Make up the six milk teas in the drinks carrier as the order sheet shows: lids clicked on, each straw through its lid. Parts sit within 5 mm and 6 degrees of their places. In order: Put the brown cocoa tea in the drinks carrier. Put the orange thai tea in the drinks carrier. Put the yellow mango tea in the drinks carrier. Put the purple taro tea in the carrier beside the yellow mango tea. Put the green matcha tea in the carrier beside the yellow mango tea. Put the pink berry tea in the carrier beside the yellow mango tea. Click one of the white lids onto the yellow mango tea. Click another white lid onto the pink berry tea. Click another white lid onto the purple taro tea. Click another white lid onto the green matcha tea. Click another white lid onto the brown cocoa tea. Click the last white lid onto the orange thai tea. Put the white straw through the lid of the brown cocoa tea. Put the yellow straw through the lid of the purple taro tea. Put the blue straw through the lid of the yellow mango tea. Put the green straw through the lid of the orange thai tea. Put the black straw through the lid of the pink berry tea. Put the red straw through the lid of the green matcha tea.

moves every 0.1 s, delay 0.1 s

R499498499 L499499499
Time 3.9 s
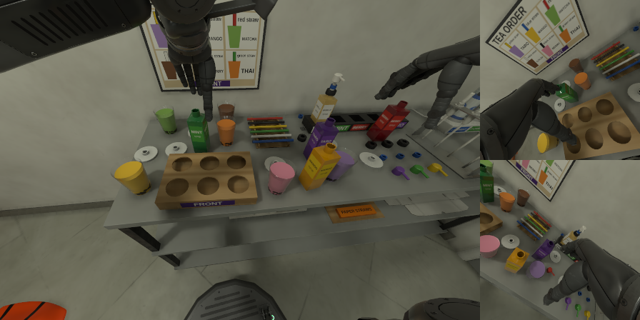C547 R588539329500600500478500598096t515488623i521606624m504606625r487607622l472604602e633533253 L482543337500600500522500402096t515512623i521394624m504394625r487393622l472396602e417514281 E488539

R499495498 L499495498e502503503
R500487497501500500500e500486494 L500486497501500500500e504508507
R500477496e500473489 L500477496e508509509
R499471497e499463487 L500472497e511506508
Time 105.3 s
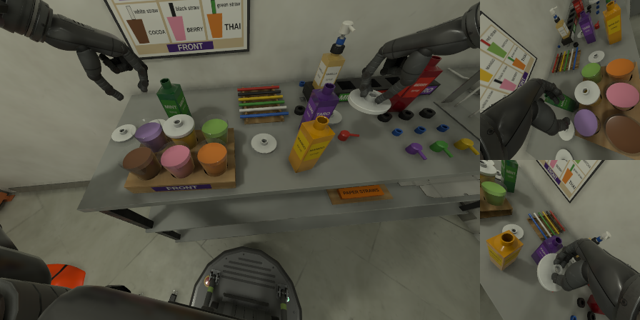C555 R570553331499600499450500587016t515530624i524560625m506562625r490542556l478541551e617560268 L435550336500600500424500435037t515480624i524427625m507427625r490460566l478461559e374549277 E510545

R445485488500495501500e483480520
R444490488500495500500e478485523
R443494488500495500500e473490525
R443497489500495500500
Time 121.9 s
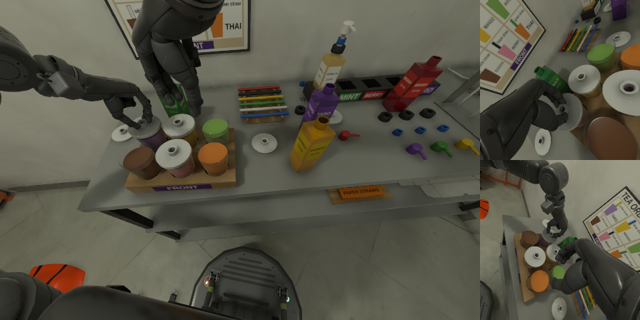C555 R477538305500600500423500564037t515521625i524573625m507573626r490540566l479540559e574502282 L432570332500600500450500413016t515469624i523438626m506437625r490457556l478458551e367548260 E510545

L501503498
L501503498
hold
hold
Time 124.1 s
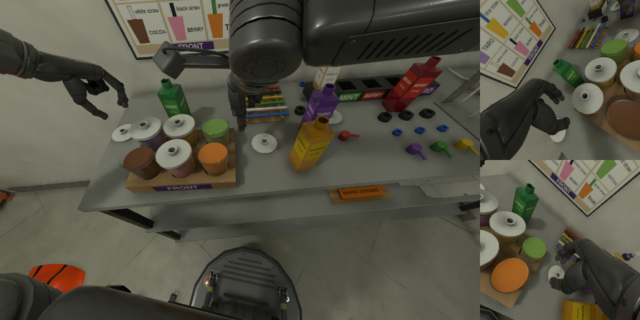C555 R499563324499600500490500599037t515521625i524573625m507573626r490540566l479540559e580504281 L416561335500600500450500413038t515480624i523427626m506427625r490459564l478461558e366546255 E510545

R520520515501519500500e494503504 Lr500501501
R521520515500519500500e494505505 Lr500501501
R521521514500519500500
R520521514500519500500
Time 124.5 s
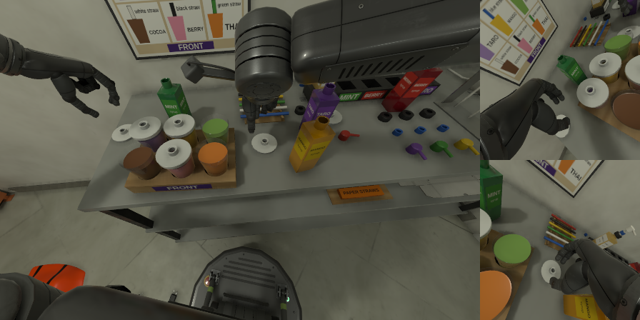C555 R507572330500600500517500599037t515521625i524573625m507573626r490540566l479540559e578505282 L413560335500600500450500413038t515480624i523427626m506427625r490460565l478461559e365546254 E510545

R519523514500519500500
R518529513500517500500
R516536511501515500500
R510534506501509500500e491515510
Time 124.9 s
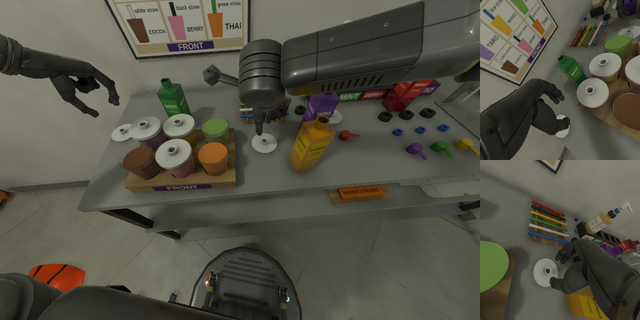C555 R515582336499600500542500591037t515521625i524573625m507573626r490540566l479540559e576510286 L413560335500600500450500413038t515480624i523427626m506427625r490460566l478461559e365546254 E510545

R504526502e494511507
R501513499500501500500
hold
R501499499
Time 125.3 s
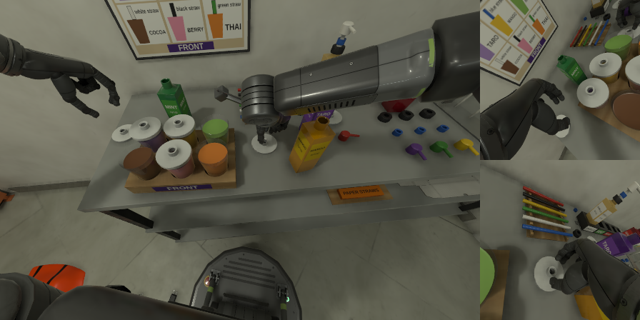C555 R517594338499600500550500587037t515521625i524573625m507573626r490540566l479540559e574516289 L413560335500600500450500413038t515480624i523427626m506427625r490460566l478461559e365546254 E510545

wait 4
R501498499
hold
hold
hold
R501503499
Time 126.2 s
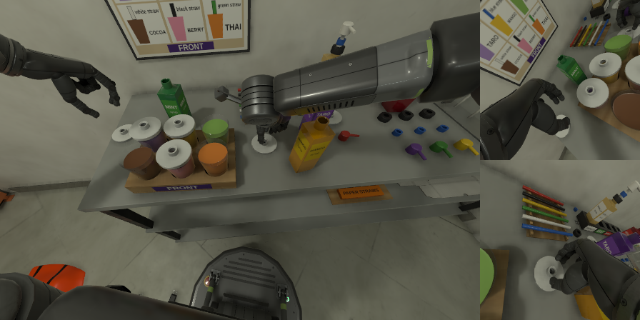C555 R517593338500600500550500587037t515521625i524573625m507573626r490540566l479540559e574516289 L413560335500600500450500413038t515480624i523427626m506427625r490460566l478461559e365546254 E510545

R501507498
R500509498
R500509499500499499500
R500509499
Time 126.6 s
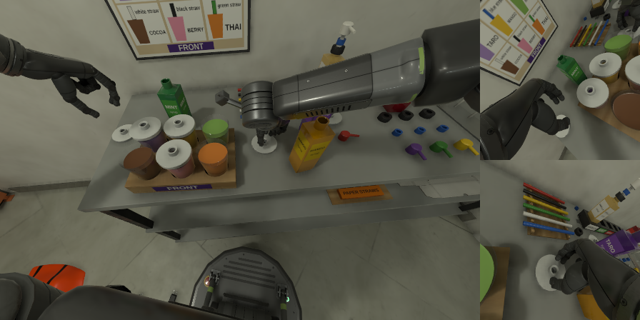C555 R517596338500600500550500587037t515521625i524573625m507573626r490540566l479540559e574517290 L413560335500600500450500413038t515480624i523427626m506427625r490460566l478461559e365546254 E510545

R501509499
R501505499
hold
hold
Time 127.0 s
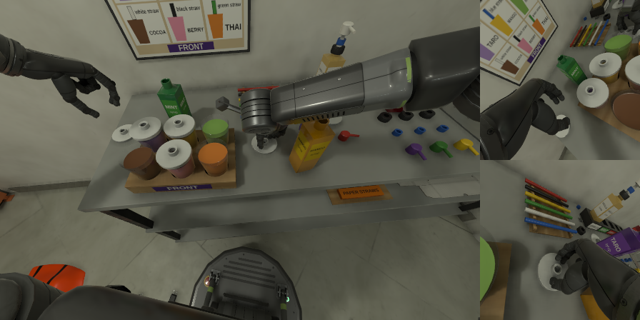C555 R517599338500600500549500587037t515521625i524573625m507573625r490540566l479540559e573519291 L413560335500600500450500413038t515480624i523427626m506427625r490460566l478461559e365546254 E510545

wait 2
Rt500505500i500495500m500495500
hold
Rt500506500i500495500m500494500
Rt500505500i500495500m500494500
Rt500505500i500494500m500494500
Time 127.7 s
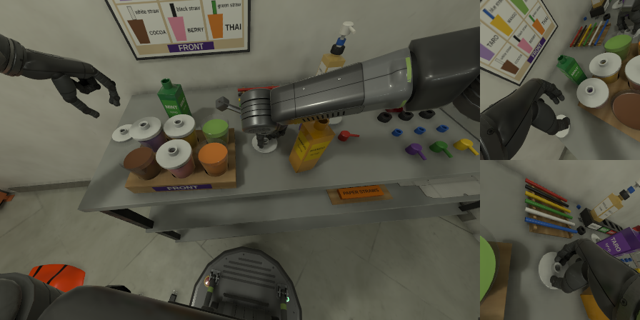C555 R517599338500600500549500587030t515524625i524568625m507569626r490540566l479540559e573519291 L413560335500600500450500413038t515480624i523427626m506427625r490460566l478461559e365546254 E510545

Rt500506500i499500500m500499500
Rt500506500
Rt500506500
Rt500507500
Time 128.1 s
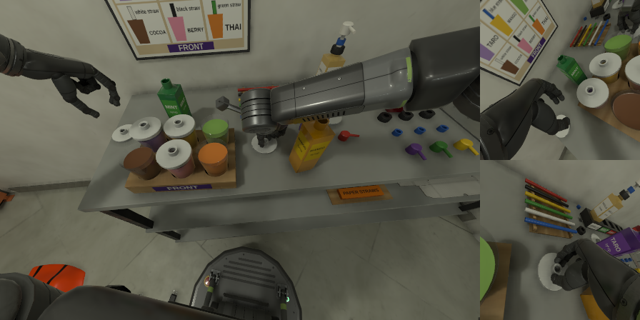C555 R517599338500600500549500587022t515528625i524566626m507565626r490540566l479540559e573519291 L413560335500600500450500413038t515480624i523427626m506427625r490460566l478461559e365546254 E510545

Rt500507499
Rt500505498i500496499m499496498
Rt500510496i500492498m499492497r500500498l500500499
Rt501516494i499489497m499490496r500500497l500500497
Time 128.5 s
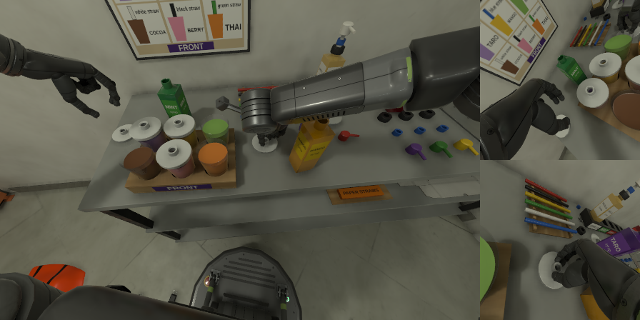C555 R517599338500600500549500587019t515533625i523568626m506567626r490540566l479540559e573519291 L413560335500600500450500413038t515480624i523427626m506427625r490460566l478461559e365546254 E510545

Rt502518494m500491497r500500497
R501493498r500500497l501501498
R500482499r500500497l501501498
R497467499500498500500r500500497l501501498e502482492
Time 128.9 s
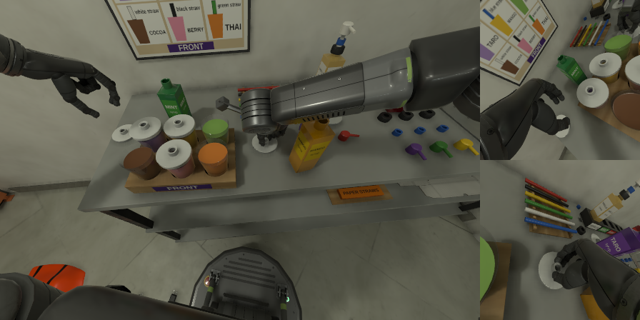C555 R517599338500600500549500587016t515534624i524566625m506564625r490540563l479540556e574519291 L413560335500600500450500413038t515480624i523427626m506427625r490460566l478461559e365546254 E510545

R491454497500494500500r500500497l500500498e500476489
R484446495500489501500e500474487
R479446495500486501500r500501497l500500498e498477488
R472448495500484501500
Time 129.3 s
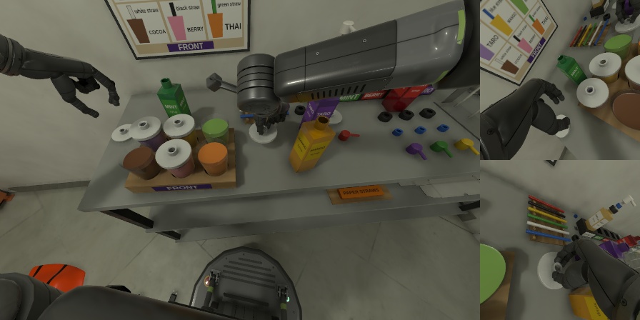C555 R515585337500600500544500590016t515534624i524566625m506564625r490540560l479541554e574510286 L413560335500600500450500413038t515480624i523427626m506427625r490460566l478461559e365546254 E510545

R465455494500483500500
R457465494500483500500r500501499l500501499
R450474495501483500500
R449485495501484500500e467499504
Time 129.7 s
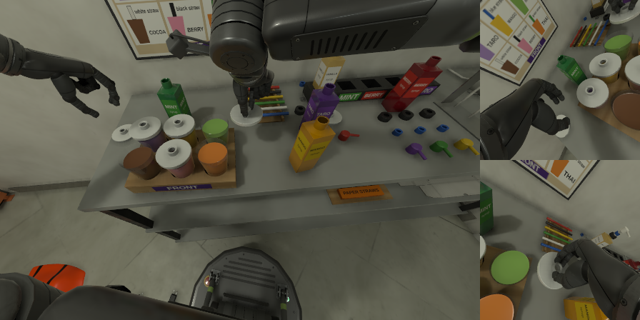C555 R502566335500600500523500597016t515534624i524566625m506564625r490541557l479541552e569504284 L413560335500600500450500413038t515480624i523427626m506427625r490460566l478461559e365546254 E510545

R455497496501487500500r500501499e472510509
R469508497500491501500e481521514
R485518498500495501500e492528516
R497518498e498521511
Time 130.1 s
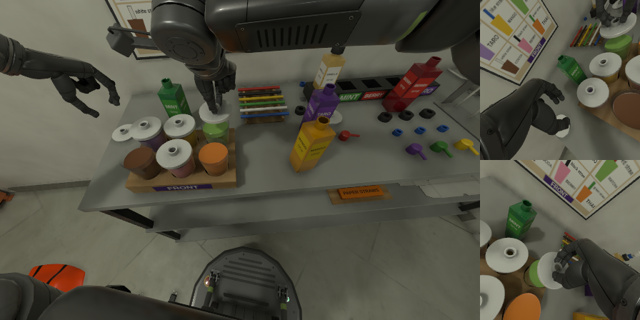C555 R481562334500600500501500600016t515534624i524566625m506564625r490542556l478542551e559508288 L413560335500600500450500413038t515480624i523427626m506427625r490460566l478461559e366546254 E510545

R500510498e498512506
hold
hold
hold
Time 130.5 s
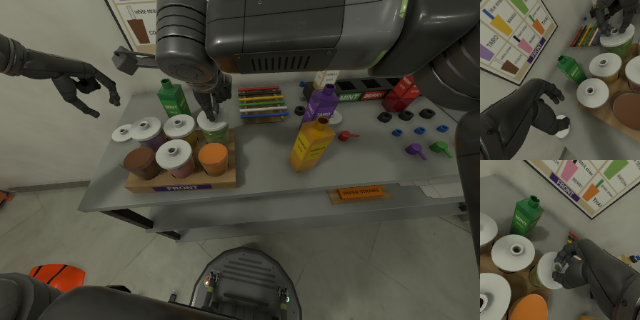C555 R480567334500600500500500600016t515534624i524566625m506564625r490542556l478542551e558513290 L413560335500600500450500413038t515480624i523427626m506427625r490460566l478461559e366546254 E510545

R502504498
R502509497e500511505
R502511497e501516507
R501510498e501516506
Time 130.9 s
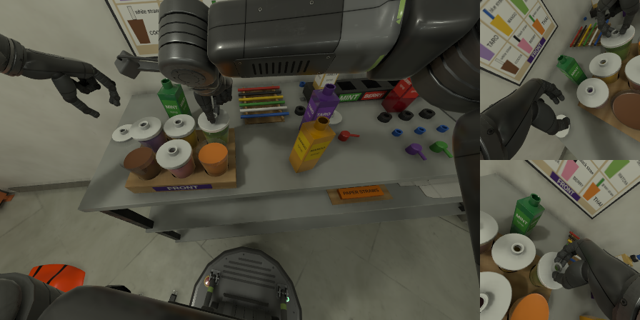C555 R480568334500600500500500600016t515534624i524566625m506564625r490542556l478542551e559515291 L413560335500600500450500413038t515480624i523427626m506427625r490460566l478461559e366546254 E510545

R501510499e499513505
R501510499e500514505
R501512499e498514505
R501515499e499515505
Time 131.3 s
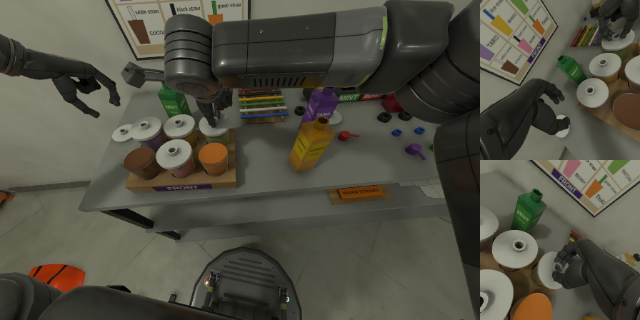C555 R480572333499600501500499600016t515534624i524566625m506564625r490542556l478542551e559520294 L413560335500600500450500413038t515480624i523427626m506427625r490460566l478461559e366546255 E510545

R501515499e498512504
hold
R501515500
hold
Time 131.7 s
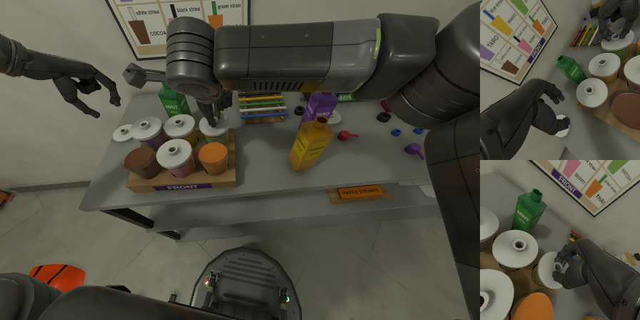C555 R480572334499600501500499600016t515535624i524567625m506565625r490542556l478542551e559523295 L413560335500600500450500413038t515480624i523427626m506427625r490460566l478461559e365546255 E510545

hold
R501509500
R501503499
R501497499
R501492499
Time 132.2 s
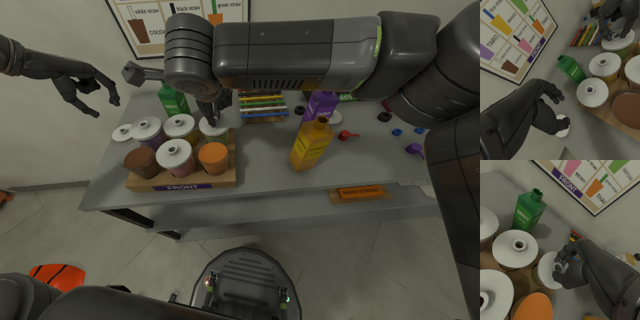C555 R480572333499600500500500600016t515534624i524566625m506565625r490542556l478542551e559523295 L413560335500600500450500413038t515480624i523427626m506427625r490460566l478461559e365546255 E510545

R501491499
hold
hold
hold
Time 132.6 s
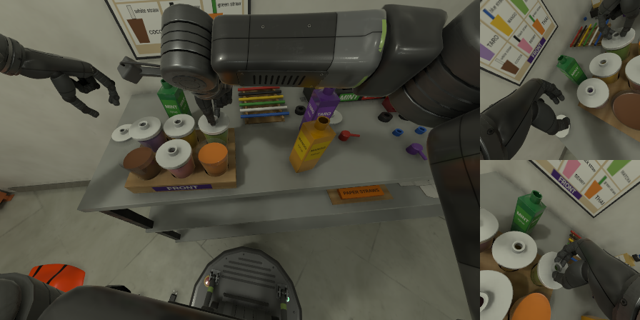C555 R480570333500600500500500600016t515534624i524566625m506564625r490542556l478542551e559522294 L413560335500600500450500413038t515480624i523427626m506427625r490460566l478461559e366546254 E510545

R501498499
hold
hold
R501500499
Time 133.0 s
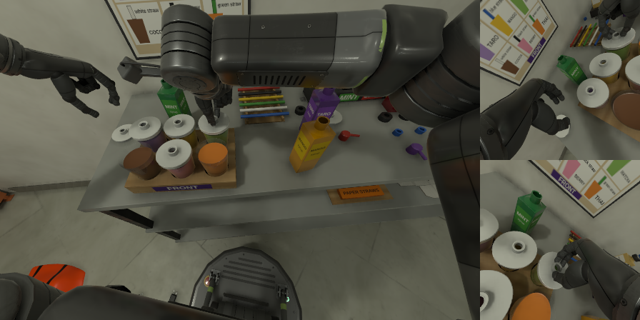C555 R480570333500600500500500600016t515534624i524566625m506564625r490542556l478542551e559522294 L413560335500600500450500413038t515480624i523427626m506427625r490460566l478461559e366546254 E510545

R500502499
R499503499
R499503498
hold
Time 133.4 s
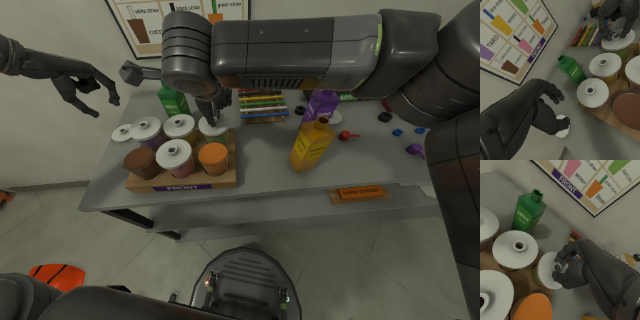C555 R480572333500600500500500600016t515534624i524566625m506564625r490542556l478542551e559522294 L413560335500600500450500413038t515480624i523427626m506427625r490460566l478461559e366546254 E510545

R501499498
hold
hold
R501500499t500509497i499496499m500496498 L496506507
Rt500501500i500500501m500499500 L489514515
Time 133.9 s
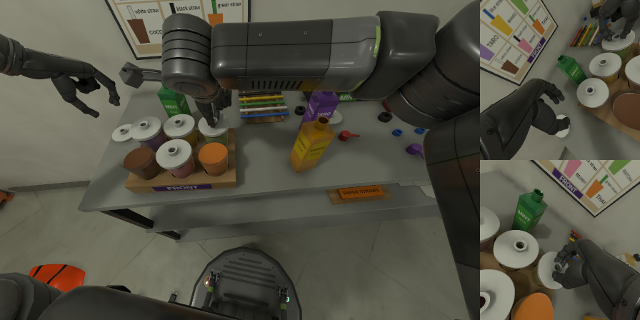C555 R480572333500600500500500600016t515534624i524566625m506564625r490542556l478542551e559523294 L413560335500600500450500413038t515480624i523427626m506427625r490460566l478461559e366546254 E510545

Rt500499500i500501500m500501500 L480525522
Rt500498500i500501500m500502500 L473533524
Rt500498500i500502500m500502500 L468538525
R501499499t500497500i500503500m500503500 L467539524
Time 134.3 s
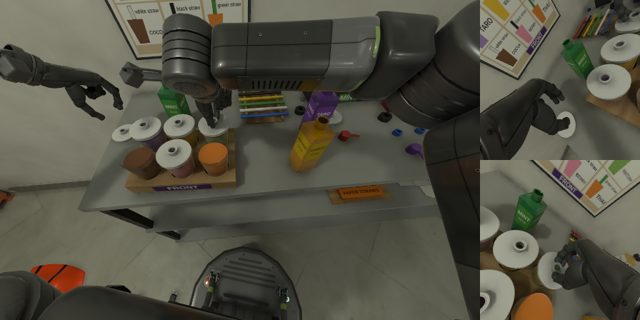C555 R480572333500600500500500600020t515532624i524568626m506566625r490542556l478542551e559523294 L404572344500600499450500413038t515480624i523427626m506427625r490460566l478461559e366547255 E510545

R501493499t500488500i500509500m500508500r500500503l500499501 L469541522
R501486499t500486500i500509500m500506500r500499504l501497503 L474541518
R501478499t500491500i500504500m500503500r500497504l501498505 L484536510
R501473498t500498500i500499500r500499505l500499503 L494527503
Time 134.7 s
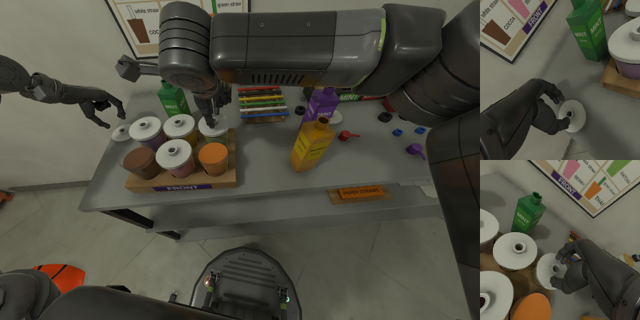C555 R480569333500600500500500600039t515521624i524576626m506573625r490542559l479539553e559522293 L392589353501600499450500413038t515480624i523427626m506427625r490460566l478461559e366549257 E510545

R501476498i500496500r500499504l500500502e497488496 L500514500
R501482498r500501503l500500502e497490496 L501503499
R501490499r500500502e498495498 L501499499
Rr500500502l500500502e498500500
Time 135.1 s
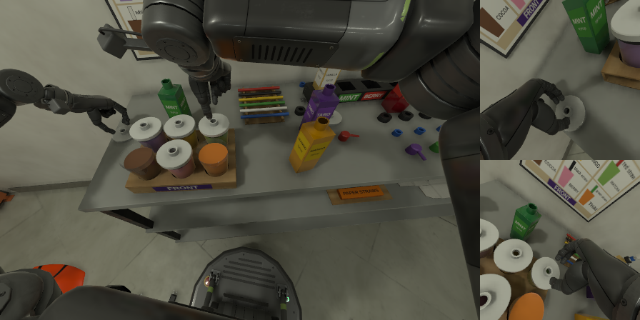C555 R480561333500600500500500600038t515520624i524573626m506573625r490541564l478539557e559517292 L391595354500600500450500413038t515480624i523427626m506427625r490460566l478461559e367550257 E510545

hold
Rl500500502
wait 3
L501498499
hold
hold
L501503499
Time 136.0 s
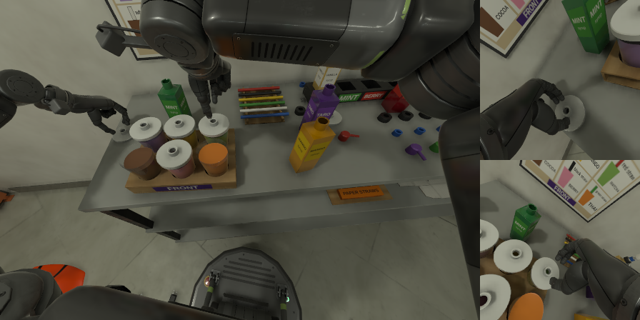C555 R480560333500600500500500600038t515520624i524573626m506573625r490540566l478539560e559517292 L391595354500600500450500413038t515480624i523427626m506427625r490460566l478461559e367550257 E510545

L501508499
L501511499
L501509499
L501505499
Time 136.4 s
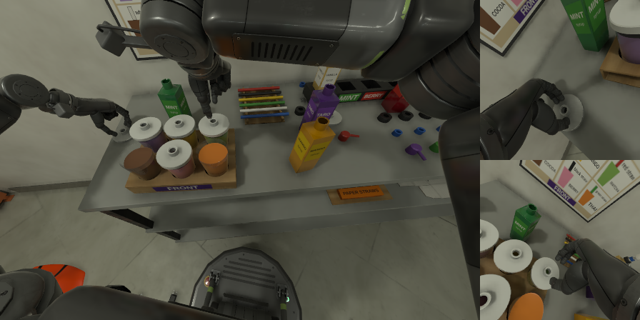C555 R480560333500600500500500600038t515520624i524573626m506573625r490540566l478539560e559517292 L391598354500600500450500413038t515480624i523427626m506427625r490460566l478461559e367550257 E510545

hold
Li501500500
hold
hold
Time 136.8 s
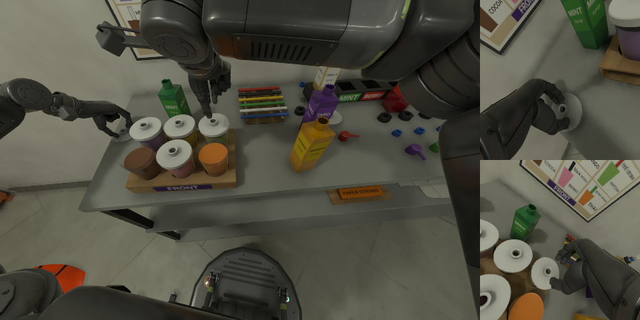C555 R480560333500600500500500600038t515520624i524573626m506573625r490540566l478539560e559517292 L391600354500600500450500413037t515480624i523427626m506427625r490460566l478461559e366550257 E510545

hold
Lt500497500i500503500m501503500
Lt500495500i500506500m501505500
Lm500505500
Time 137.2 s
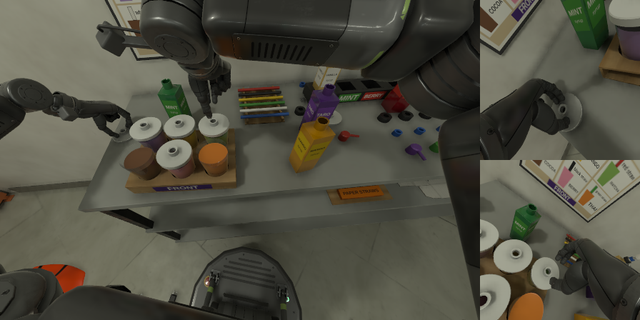C555 R480560333500600500500500600038t515520624i524573626m506573625r490540566l478539560e559517292 L391599354500600500450500413034t515478624i524429626m506428625r490460566l478461559e366550257 E510545

Lt500496500i500506500m500505500
Lt500496500i500506500m500505500
Lt500501500i500506500m500505500
Li499507500m500505500
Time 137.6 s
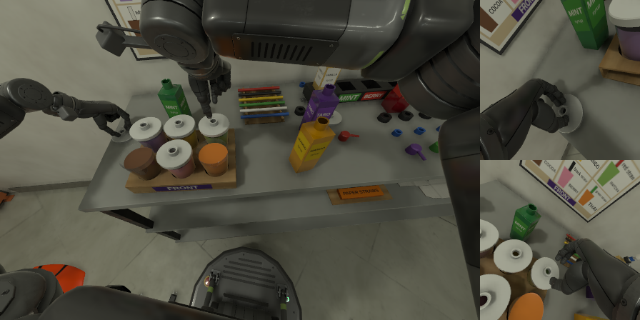C555 R480560333500600500500500600038t515520624i524573626m506573625r490540566l478539560e559517292 L391599354500600500450500413024t515474624i524436626m507435625r490460566l478461559e366550257 E510545

Li499507500m500505500
Li500507499m500505500
Li500507499m500505500
Li500507500m500506500
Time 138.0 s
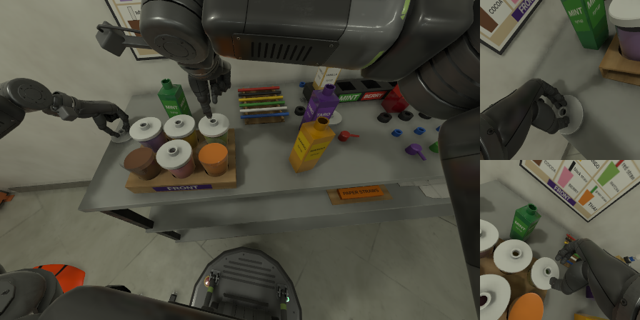C555 R480560333500600500500500600038t515520624i524573626m506573625r490540566l478539560e559517292 L391599354500600500450500413020t514477624i524443626m506441626r490460566l478461559e366550257 E510545

Li500501500m500506500
Lt501493499i499502499m500502499
Lt501486497i498505497m499503497r500499498l501500499
Lt502479495i498506496m499505496r500500497l501500497
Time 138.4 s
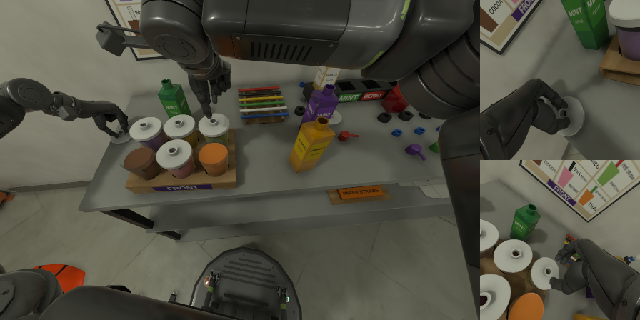C555 R480560333500600500500500600038t515520624i524573626m506573625r490540566l478539560e559517292 L391599354500600500450500413018t514479625i523448626m507445626r490460566l478461559e366550257 E510545

Lt502478494m499507496r500500497
L500498499t503479495i498507496r500500497l500500497
L500489499t502481496i498509496r500500497
L502477498r500500497l500499498
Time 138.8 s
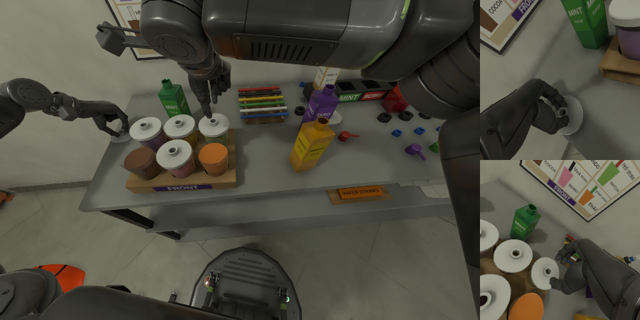C555 R480560333500600500500500600038t515520624i524573626m506573625r490540566l478539560e559517292 L391599354500600500450500413016t514476624i523446626m506444625r490460562l479460556e366550257 E510545

L507462491500503500500
L513455482500507500500r500499497l500499498
L518454474500511500500
L523458468500514500500
